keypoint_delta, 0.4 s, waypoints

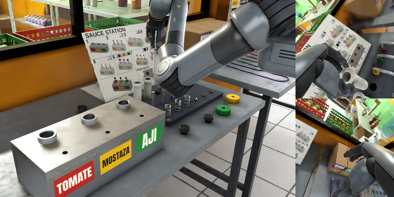R 348 77 1352, 0 100 -1, -49 1 87, 96, tips 17 -13 122, 29 106 123, 6 107 125, -18 107 121. L 46 330 1167, 0 100 0, 17 0 -99, 37, tips 17 -18 123, 26 -72 124, 6 -71 125, -13 -41 59. Base. Camera 543, 1 43 90, 100 -3 0

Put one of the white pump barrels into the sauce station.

R500500500r500500500 L459429445499499514499500484t501484497i500506499m500508498r500499498 B500500500
